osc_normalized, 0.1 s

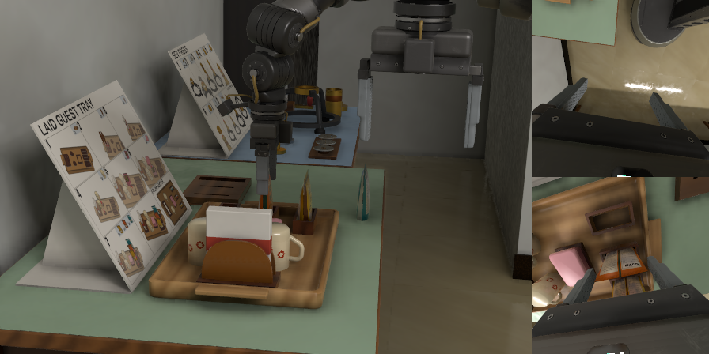R 589 -232 100, 0 -1 -100, -5 -100 1, 91. L 360 321 323, 0 0 -100, -99 15 0, 110. Base. Camera 439 1334 546, 9 -96 -27, -99 -10 2

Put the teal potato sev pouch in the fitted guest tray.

[-0.004, -0.003, 0.077, 0.000, 0.000, 0.000, -0.65, 0.000, 0.000, 0.000, 0.000, 0.000, 0.000, -1.00, 0.000, 0.000, 0.000]
